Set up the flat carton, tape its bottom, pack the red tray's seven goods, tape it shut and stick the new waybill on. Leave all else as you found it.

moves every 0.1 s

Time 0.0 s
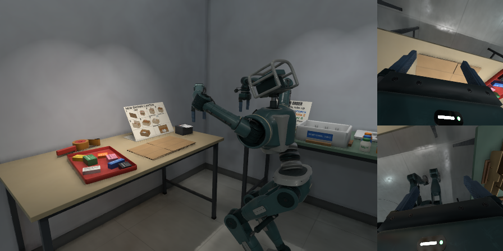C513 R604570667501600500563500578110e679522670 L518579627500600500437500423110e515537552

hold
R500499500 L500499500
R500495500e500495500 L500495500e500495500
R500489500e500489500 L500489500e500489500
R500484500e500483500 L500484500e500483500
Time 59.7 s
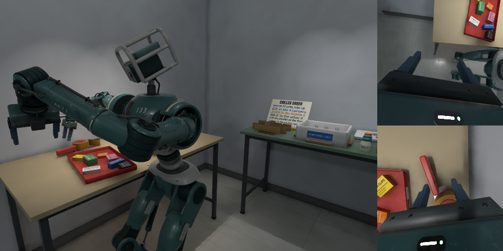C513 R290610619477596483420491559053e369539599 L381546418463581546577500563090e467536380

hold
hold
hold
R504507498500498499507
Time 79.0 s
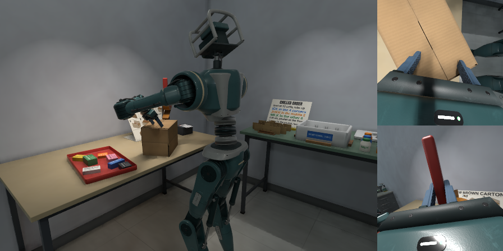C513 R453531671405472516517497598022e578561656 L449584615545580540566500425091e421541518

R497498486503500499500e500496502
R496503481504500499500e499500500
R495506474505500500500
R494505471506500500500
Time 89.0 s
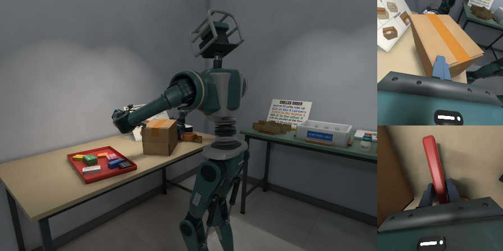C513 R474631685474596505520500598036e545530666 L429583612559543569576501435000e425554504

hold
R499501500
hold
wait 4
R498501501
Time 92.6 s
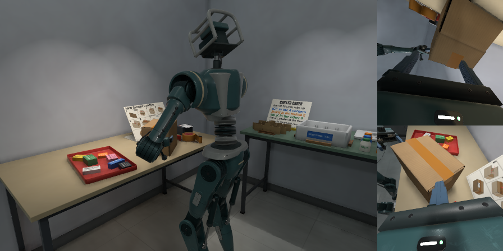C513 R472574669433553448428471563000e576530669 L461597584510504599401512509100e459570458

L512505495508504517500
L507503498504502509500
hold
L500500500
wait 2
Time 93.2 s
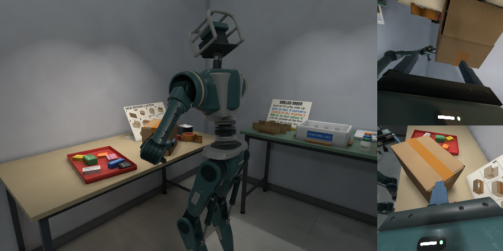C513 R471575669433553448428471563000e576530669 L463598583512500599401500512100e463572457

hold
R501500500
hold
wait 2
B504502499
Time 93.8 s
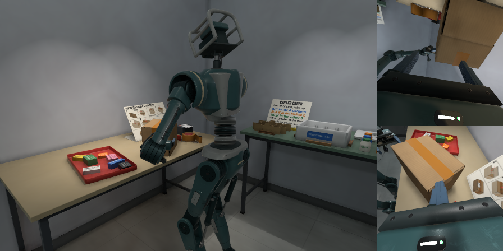C513 R472574669433553448428471563000e576530669 L463598583512500599401500512100e463572457

B516506497
B531510494
B542514491
B545515490
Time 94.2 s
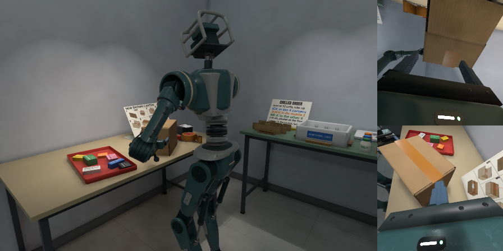C513 R461575675432553450430471565000e567530672 L450598590514500599401500514100e451572463

B538513492
B523508495
hold
hold
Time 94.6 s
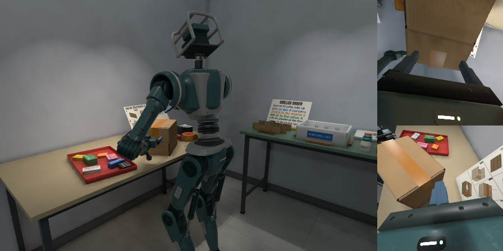C513 R454575680431553450430471566000e558530676 L442598594515500599401500515100e438572469

hold
hold
hold
hold
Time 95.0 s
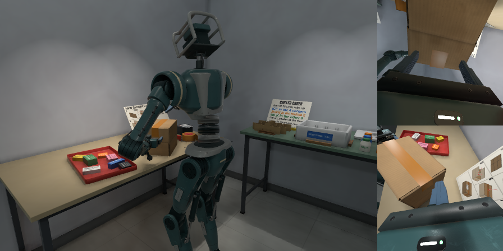C513 R454575679431553450430471566000e559530675 L443598593515500599401500515100e439572468

hold
R500508500
R500519500
R501533500
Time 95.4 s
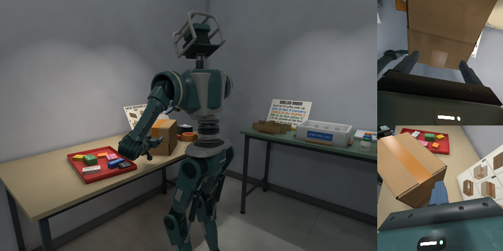C513 R454580679431553450430471566000e558531675 L443598593515500599401500515100e439572468

R502544500
R502550500
R501549500
R501538500e491523494
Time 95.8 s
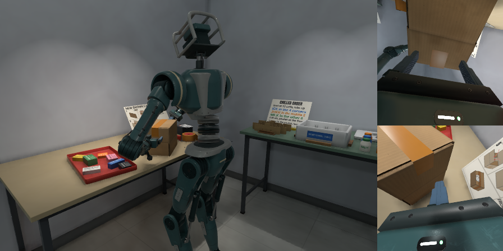C513 R455600679431553450430471566000e554541674 L443598594515500599401500515100e439572468

R501525500e495519494
R501512500
hold
hold
hold
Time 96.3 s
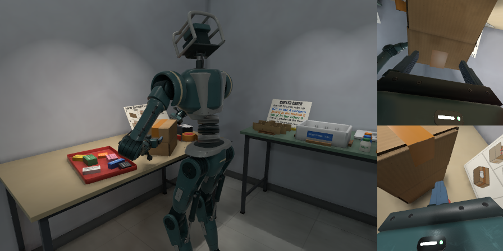C513 R455604679431553450430471566000e553546672 L443598594515500599401500515100e439572468

hold
hold
R501500501
hold
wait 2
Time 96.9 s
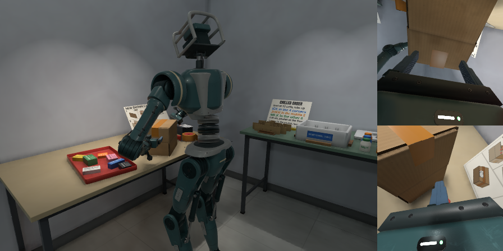C513 R456604679431553450430471566000e553546672 L443598594515500599401500515100e439572468

R498500492 L501505507
R496500484 L501510515
R495500479 L502512521
R495500479 L502511523
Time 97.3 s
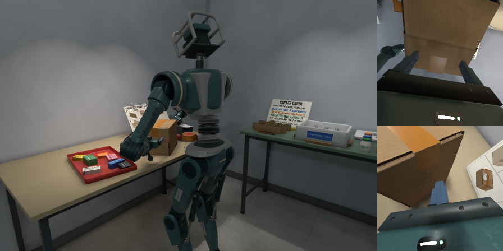C513 R454604674431553450430471566000e555546672 L444602599515500599401500515100e439576473

R497500484 L502507518
R499500491 L501503510
R500500496
hold
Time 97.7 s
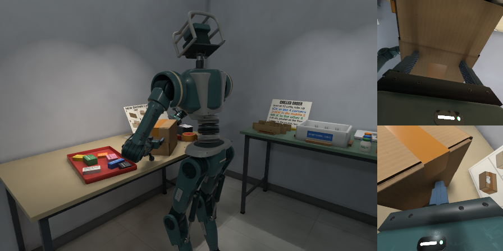C513 R453604670431553451431471566000e556546672 L444603604516499599401500516100e439579478

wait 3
R499500495 L500501502
L500501503
R499500494 L500501504
R499500494499498500500
R498500493 L501501504
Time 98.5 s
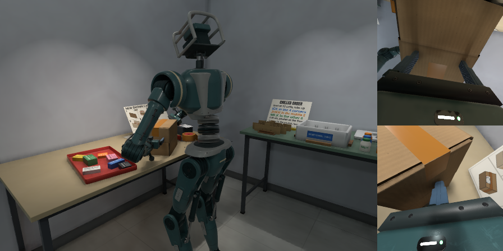C513 R454604670431553451431471566000e556546672 L444603604516499599401500516100e439579478

hold
hold
hold
hold
L500501504
L501501505
R498501492
L501501505
R498500491
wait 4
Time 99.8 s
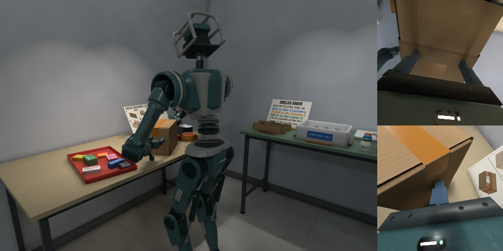C513 R453604670431554452431470566000e556545672 L444603604515499599401500515100e439579478

R498499491 L501499505499500501500
R498496491 L501496505500500503500
R498490490 L501490506501500508500
R498486490 L501485506502500514500
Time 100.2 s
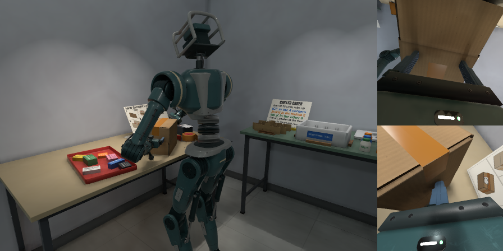C513 R454601670430554452431470566000e557545672 L444601604515500599401492515100e438579478

R497483490 L501481505503500522500
R497483489498497500500 L502480505504500528500
R497485490 L503483505505499535500
R497489489498496500500 L503488505505500539500
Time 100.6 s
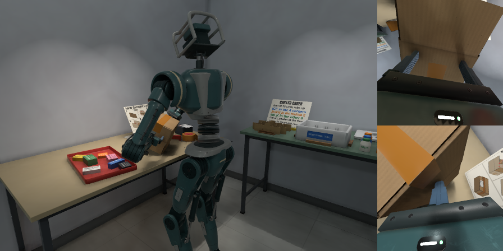C513 R453595670431554452431470566000e559542673 L445595604514500599414451512100e439578476

R496495490 L503494505505500542500
R496500489498496500500e494499501 L503499505505500543500
R496505489 L504504505505500543500
R496508489 L503507505504500544500
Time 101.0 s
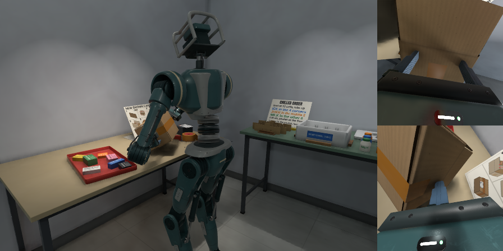C513 R453596670432554451430470565000e557541673 L445595604512499599459409504100e445581476

R496510489498496500500 L503510505504500544500
R496509489 L503510505504501544500
R496509489 L503510505503501544500
R496509489498496500500 L503510505502502544500
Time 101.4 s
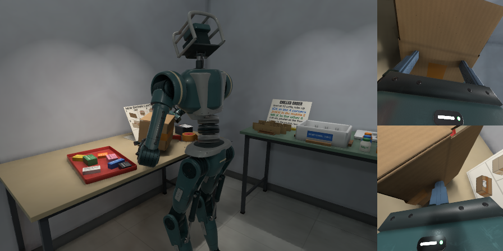C513 R452600670432554450429470564000e556543673 L445598604512499599521402496100e455585477

R496509489 L503510505501504544500
R496508489 L502510505499505544500
R497508489 L501509504497505544500
R497509488498496500500 L501510504495505543500
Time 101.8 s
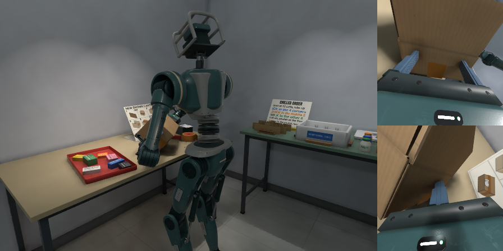C513 R452603671433554450428470563000e554545672 L446602604517508598575434492100e455585478

R497513489 L500513504494505540500
R497515488497496500500 L499515504494504537500e465489502
R498517488 L499515504494503532500e478494504
R498517488498497500500 L500515504495502528500e503504505
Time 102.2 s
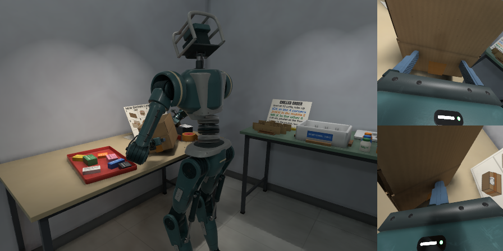C513 R452610671433554448428470562000e551549671 L446609604514524596597478491100e443581477

R498517488 L500516504496501523500
R498517489 L500516504496501519500
R498515489 L500513505498501514500
R498510489 L501509505499501509500
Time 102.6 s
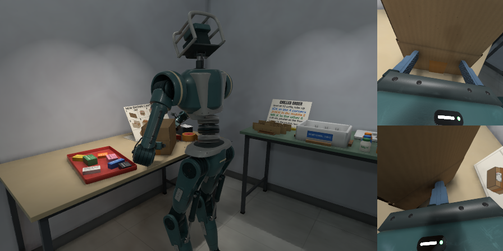C513 R452616671433554448427470562000e549552669 L446615603508530595600503491100e450584477

R497506489 L501506505
hold
hold
hold
R498499494e494498501 L501499500500500500500
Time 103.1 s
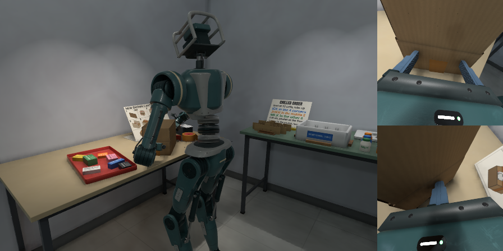C513 R452617671434554448427470562000e548553669 L446616604507531595599505491100e451584478

R501497501 L499498494499500500481
R510493513502498497500 L487499486498499501500
R521487523506499493500 L473502479496497501500
R535479522510500489500 L458504479493494502500
